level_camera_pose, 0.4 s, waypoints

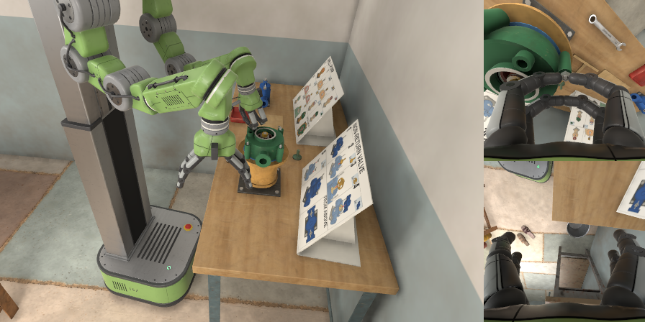R -40 529 587, 0 100 -1, 100 0 5, 126, tips 18 -82 142, 18 82 142, -18 82 142, -18 -82 142. L 78 622 1001, 24 96 13, -45 -1 89, 8, tips 19 13 130, 18 -11 129, -18 -6 126, -18 6 126. Base. Camera 836, 3 62 78, 100 -5 0
R490632397500600499600500505126t500500500i500500500m500500500r500500500 L519656500524596513455499589008t500500500i500500500m500500500r500500500 B500500500

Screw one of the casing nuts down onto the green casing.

R490632397500600499600500504126t500499500r500499500 L519656496524596488546500589000t500491495i500512494m500506498r500494498
